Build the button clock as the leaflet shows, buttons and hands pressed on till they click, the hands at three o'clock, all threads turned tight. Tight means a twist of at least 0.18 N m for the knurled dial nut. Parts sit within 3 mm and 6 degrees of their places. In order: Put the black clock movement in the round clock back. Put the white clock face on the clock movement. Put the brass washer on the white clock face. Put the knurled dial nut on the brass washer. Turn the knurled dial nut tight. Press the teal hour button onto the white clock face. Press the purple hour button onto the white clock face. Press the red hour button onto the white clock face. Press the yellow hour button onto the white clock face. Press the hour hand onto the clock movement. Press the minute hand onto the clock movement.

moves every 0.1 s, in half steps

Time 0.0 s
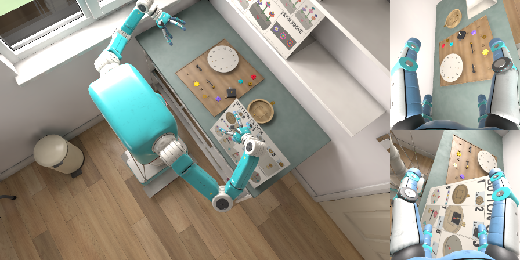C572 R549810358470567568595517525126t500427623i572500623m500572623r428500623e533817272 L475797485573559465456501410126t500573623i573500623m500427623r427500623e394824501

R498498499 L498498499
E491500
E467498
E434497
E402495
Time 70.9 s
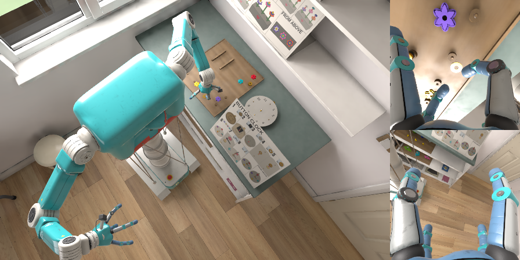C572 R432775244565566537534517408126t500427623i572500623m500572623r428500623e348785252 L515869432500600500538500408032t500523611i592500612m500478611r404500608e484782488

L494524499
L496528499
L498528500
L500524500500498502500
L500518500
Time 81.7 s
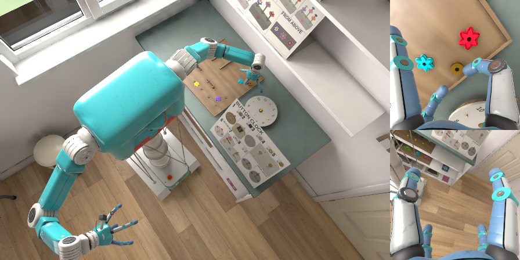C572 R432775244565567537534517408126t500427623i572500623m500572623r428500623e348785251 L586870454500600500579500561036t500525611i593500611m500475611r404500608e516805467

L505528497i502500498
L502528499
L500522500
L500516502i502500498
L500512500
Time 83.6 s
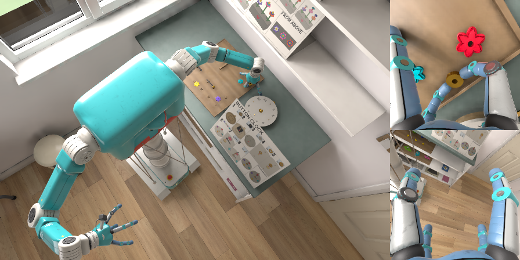C572 R432776244565566537534517408126t500427623i572500623m500572623r428500623e348785251 L587878454500600500579500562023t500519611i593500611m500482612r404500608e517807463

Li497500503
Lt500496498i495500504m500507497r505500504
Li494500504r505500504
L500500500t500498499m500504498r505500504
Lt500497499i495500504r506500504
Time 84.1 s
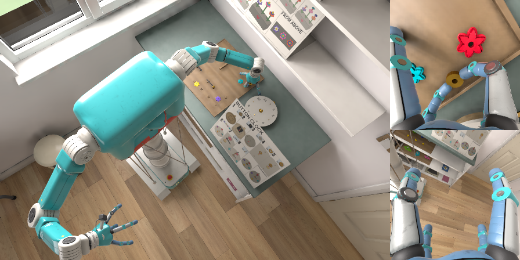C572 R432776244565566537534517408126t500427623i572500623m500572623r428500623e348785251 L587878454499600500579500562022t500518611i591500613m500484611r411500614e518807463

Lt500497498i495500504m500505497r506500504
L500498500t500496498m500506497r506500504
L500488500r506500503
L500476500i494500504r505500503
L500460500500502500500t500497499m500504498
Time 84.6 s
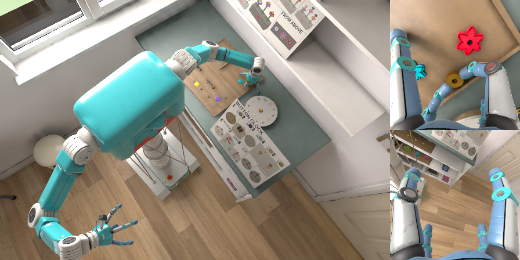C572 R432776244565567537534517408126t500427623i572500623m500572623r428500623e348785251 L587876454500600500579500562021t500518611i587500616m500484611r419500619e517807464

L500444498500504498500t500498499i500500499m500503499r500500499
L503430486503510495500i500500499r497500498e494482517
L509426469505520489500i499500500r495500497e499484514
L521448447508532483500i499500500e507490504
L530476427510540482500
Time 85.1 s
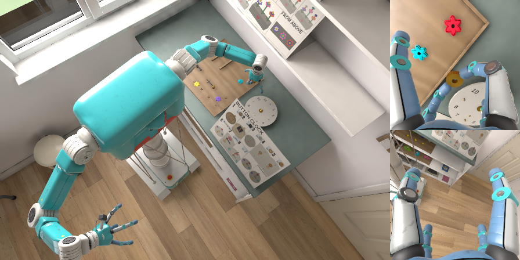C572 R432775244565566537534517408126t500427623i572500623m500572623r428500623e348785252 L590860447508600503587491549022t500519611i585500617m500483611r416500618e517802468

L537490412508544485500i501500500r498500499
L538496408506546493500
L534496407504546499500
L527496406501544502500
L512500406499542512500
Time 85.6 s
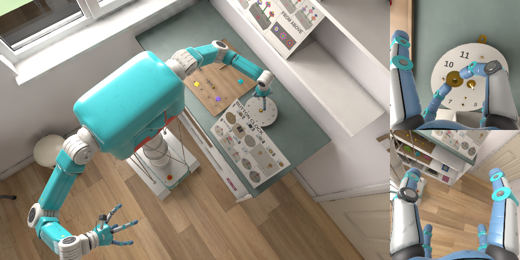C572 R432776244565567537534517408126t500427623i572500623m500572623r428500623e348785252 L599859422515599503599485507022t500519611i586500616m500483611r414500617e530802459

L500506412499538520500e550510436
L499520434500528518500
L497534460499518514500
L498524483
hold
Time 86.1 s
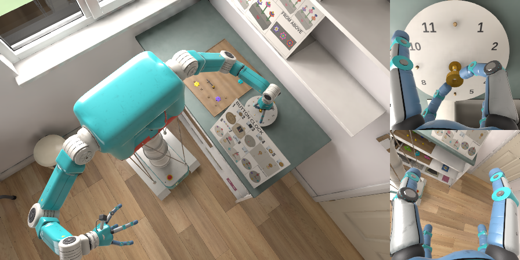C572 R433776244565567537534517408126t500427623i572500623m500572623r428500623e348785252 L599865406501600501599499484022t500519611i586500617m500483611r414500617e539804446

hold
hold
L500502502
L500506502500500502500
L500512502
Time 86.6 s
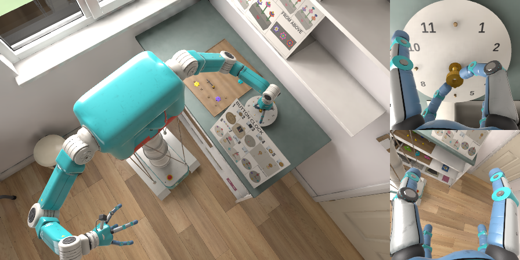C572 R432776244565567537534517408126t500427623i572500623m500572623r428500623e348785252 L599866406501600500599499485022t500519611i586500617m500483611r414500617e539805446

L500514500
L500514500
L500510502
L498504501
hold
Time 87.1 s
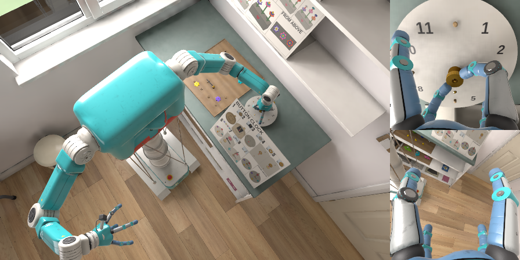C572 R432776244565567537534517408126t500427623i572500623m500572623r428500623e348785252 L599869406501600500599499484022t500519611i586500617m500483611r414500617e538806445

hold
hold
L500500500
L498502500502500499500
L498504500
L500506500
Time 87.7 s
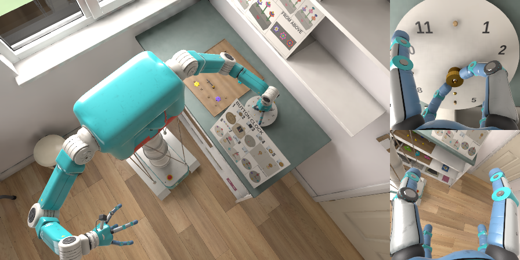C572 R432776244565567537534517408126t500427623i572500623m500572623r428500623e348785252 L599870406501600501599499484022t500519611i586500617m500483611r414500617e538806444

L500506500
L498504500
L498502500t500498499i501500499r499500499
Lm500504498
hold
Lm500503498
Lt500499500m500502499
Lm500501500
Lt500501500m500499500
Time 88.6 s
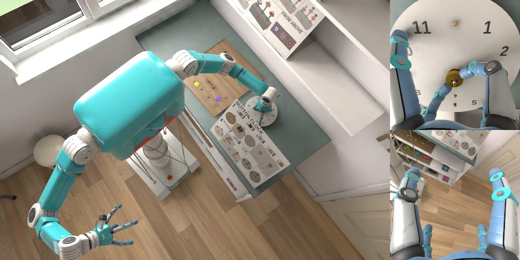C572 R432776244565566537534517408126t500427623i572500623m500572623r428500623e348785252 L599872406501600501599499484023t500519611i587500616m500483611r413500616e538806444

Lt500502500m500498500
L500498502t500504500m500496500
Lt500505500m500495500
Lt500503500i504500497m500494500r496500497
Li507500495m500496500r493500495
Li507500495r493500495
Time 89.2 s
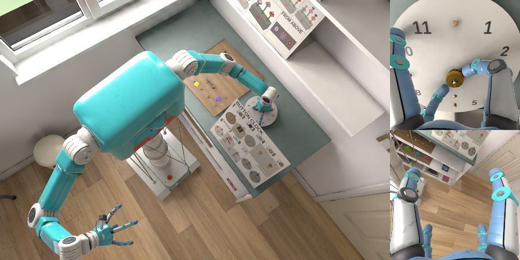C572 R432776244565567537534517408126t500427623i572500623m500572623r428500623e348785252 L599872406501600501599499484034t500524611i591500613m500477611r409500613e538806444

Li506500496r494500496
Li504500497r496500497
hold
L500496500
L500490500
L500482500
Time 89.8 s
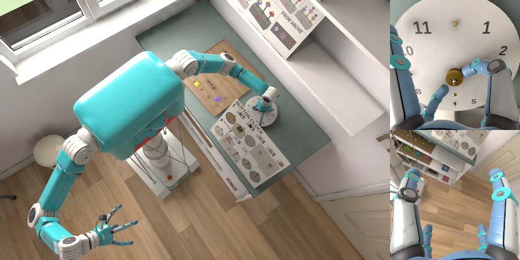C572 R432776244565567537534517408126t500427623i572500623m500572623r428500623e348785252 L599871406501600501599499484034t500524611i596500609m500476611r404500609e538806444

L498474501
L500466502
L500456500
L500454500
L500470502
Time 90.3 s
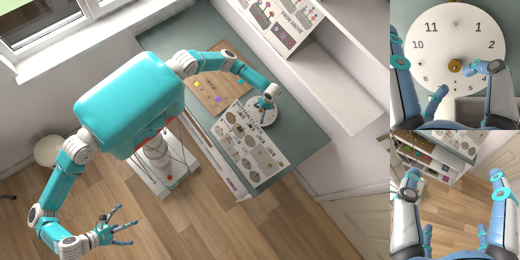C572 R432776244565567537534517408126t500427623i572500623m500572623r428500623e348785252 L599861406502600501599499485034t500524611i596500609m500476611r404500609e539803447

hold
hold
hold
L498496500t500502502i499500501m500498502r501500501
Lt500512509i494500505m500488509r506500505
Lt500525513i486500510m500470514r514500510
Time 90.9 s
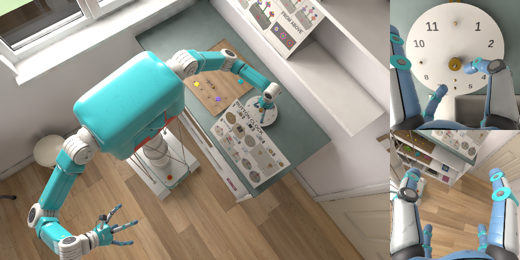C572 R432776244565567537534517408126t500427623i572500623m500572623r428500623e348785252 L599860406501600501599499485046t500530617i593500611m500471616r407500611e540802447

Lt500539510i480500512m500459510r520500512
Lt500534505i482500510m500463504r518500510
Lt500526499m500475499
Lm500488498
L500498500
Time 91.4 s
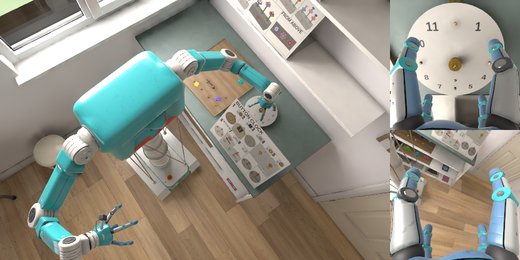C572 R432776244565567537534517408126t500427623i572500623m500572623r428500623e348785252 L599860406501600501599499485126t500572624i574500623m500428624r426500623e540802447

hold
L500498500500492500500t500491500i491500501m500508500r509500501
L500498500500476500500t500488500i487500500m500512500r513500500
L500498502498466500500t500489500e494514492
L500498502498464500500t500492499i490500499m500510499r510500499
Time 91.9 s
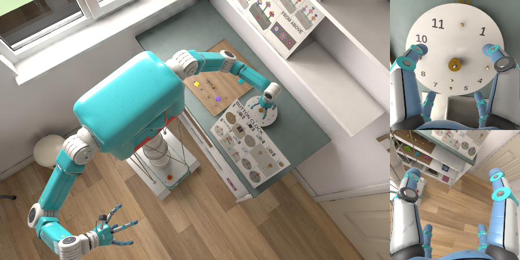C572 R432776244565566537534517408126t500427623i572500623m500572623r428500623e348785252 L599861406501600501600499503109t500561623i561500623m500439624r439500623e539804446

L498500500500464500500t500494500i489500500m500510500r511500500
L500498500500464500500t500495500i488500500m500511500r512500500
L500498500500464500500t500495500i488500500m500511500r512500500
L500498500500464500500t500494500i489500500m500511500r512500500
L500500502500464500500t500492500i488500500m500511500r512500500
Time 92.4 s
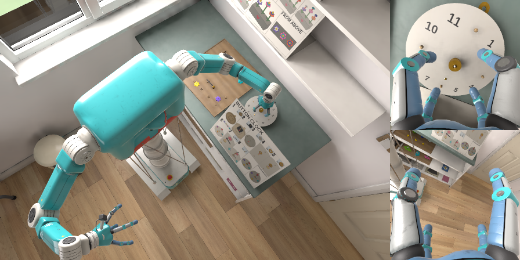C572 R432776244565567537534517408126t500427623i572500623m500572623r428500623e348785251 L599861406501600501593498537085t500552623i545500623m500454623r455500623e538806445

L498500501500464500500t500492500i488500500m500512500r512500500
L498498500500464500500t500491500i488500500m500512500r512500500e491516487
L500498500498464500500t500492500i488500500m500512500r512500500
L500498500500464500500t500489500i488500500m500513500r512500500
L500498502500464500500t500488500i494500500m500506500r506500500e500498500
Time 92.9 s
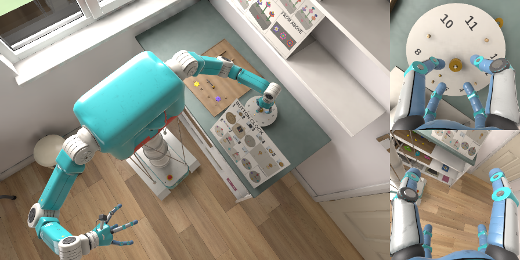C572 R432776244565567537534517408126t500427623i572500623m500572623r428500623e348785251 L599861406501600501574498567054t500538623i528500623m500471624r472500623e536810442

L500498502500464500500t500488500i494500500m500506500r505500500e502494507
L500500502500464500500t500488500m500504500r503500500
L498500500500464500500t500492498i485500495m500516495r515500495
L498498500500464500500t500497500i499500500m500502500r501500500e500498500
L500498500498464500500t500498500m500499500
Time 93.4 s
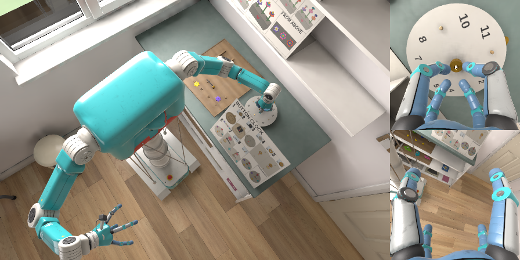C572 R432775244565567537534517408126t500427623i572500623m500572623r428500623e348785251 L599861406501600501547498588032t500525623i519500622m500480622r480500622e536809442

L500498502498464500500
L498498501500464500500r497500501e499504498
L500498500500464500500e503494505
L500498500500464500500
L500498502500464500500e500500500
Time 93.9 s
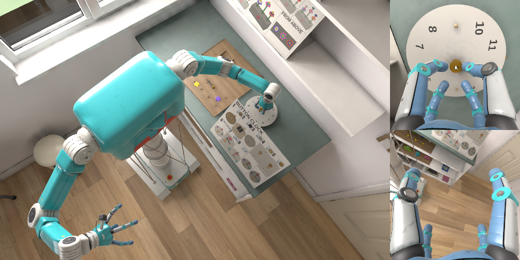C572 R432775244565567537534517408126t500427623i572500623m500572623r428500623e348785252 L599861406501600501514499599035t500524623i524500623m500476623r476500623e536809442

L500498500500464500500
L500498502500464500500e501498502
L500500500500464500500e501496504
L500498502500464500500
L498498500498464500500
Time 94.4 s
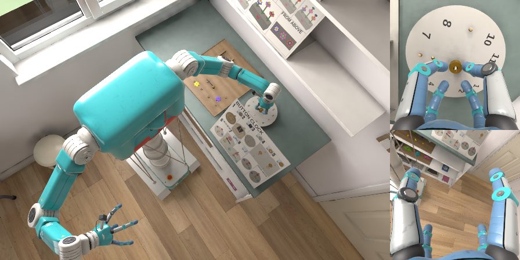C572 R432776244565567537534517408126t500427623i572500623m500572623r428500623e348785252 L599862406501600501479499598035t500524623i524500623m500476623r476500623e536809442

L498498500498464500500
L500498502500464500500
L500498500500464500500
L500498500500472500500
L500498500500486500500
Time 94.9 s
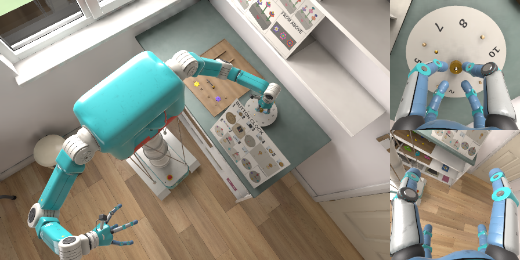C572 R432776244565567537534517408126t500427623i572500623m500572623r428500623e348785252 L599862406501600501450499587035t500524623i524500623m500476623r476500623e535812440

hold
hold
hold
L501510502
L503524505
L501524504
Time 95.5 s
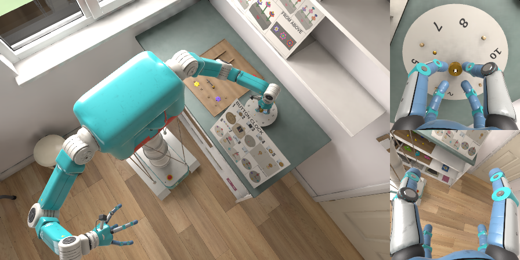C572 R432776244565567537534517408126t500427623i572500623m500572623r428500623e348785252 L599865407501600501450499587035t500524623i524500623m500476623r476500623e535812439

L500518502
L500512500
L500508500
hold
hold
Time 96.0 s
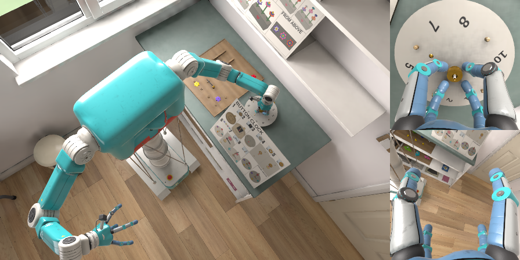C572 R432776244565567537534517408126t500427623i572500623m500572623r428500623e348785252 L600868407501600501450499587035t500524623i524500623m500476623r476500623e535813438

hold
Lt500495500i494500500m500505500r505500500
hold
Lt500495500m500505500r506500500
Lt500495500i494500500m500505500r506500500
Lt500495500i494500500m500505500r506500500
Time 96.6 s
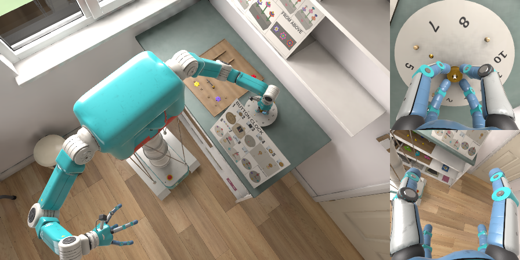C572 R432776244565567537534517408126t500427623i572500623m500572623r428500623e348785252 L600868407501600501450499587024t500519623i519500624m500481623r481500624e534813438

Lt500495500i496500500m500505500r506500500
Lt500498499i496500498m500503499r504500498
Lt500495497i490500495m500508496r509500495
Lt500494496i489500494m500509495r510500494
Li490500495
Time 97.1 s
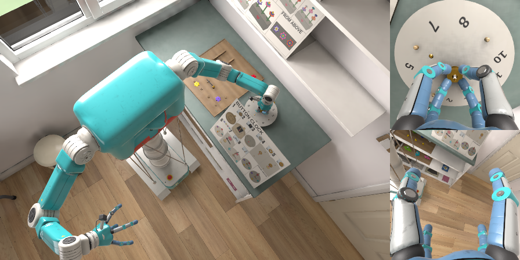C572 R432776244565567537534517408126t500427623i572500623m500572623r428500623e348785252 L600868407501600501450499587021t500517623i517500624m500483623r483500623e534813438

Lr509500496
hold
hold
L500498500500544500500
L500498500500588500500
L500498502500604500500
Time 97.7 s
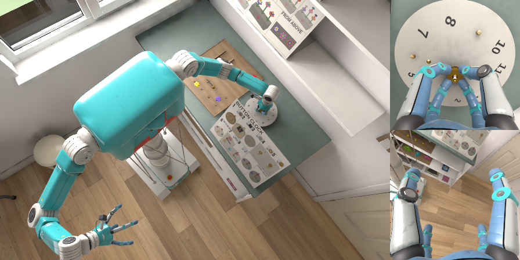C572 R432776244565566537534517408126t500427623i572500623m500572623r428500623e348785252 L600868407501600501481499598020t500517623i517500623m500483623r483500623e536810441

L500498502500604500500
L500498500502604500500e513478515
L500498500502604500500
L500498500500604500500
L500498502500604500500
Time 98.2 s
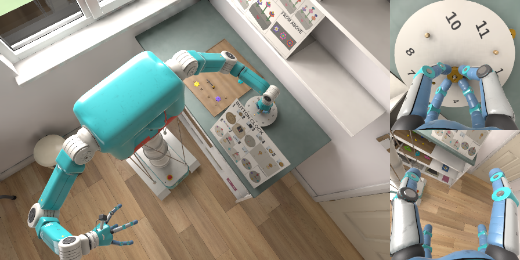C572 R432776244565566537534517408126t500427623i572500623m500572623r428500623e348785252 L600868407501600501572499570020t500517623i517500623m500483623r483500623e540803446

L500496500500604500500
L500496500500604500500e511482507
L500498500500604500500
L498498500500604500500
L498498500502604500500
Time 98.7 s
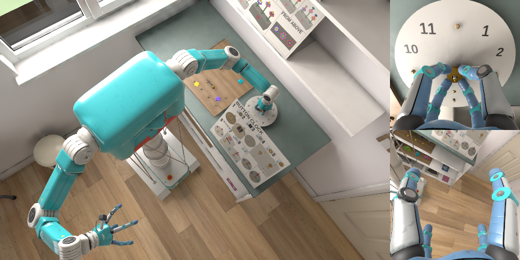C572 R432775244565567537534517408126t500427623i572500623m500572623r428500623e348785252 L600869407501600501598499478020t500517623i517500623m500483623r483500623e543797448

L500498500502604500500
L500498500500604502500e507486504
L500498502500606502500
L500498500500606500500
L500498500500604500500
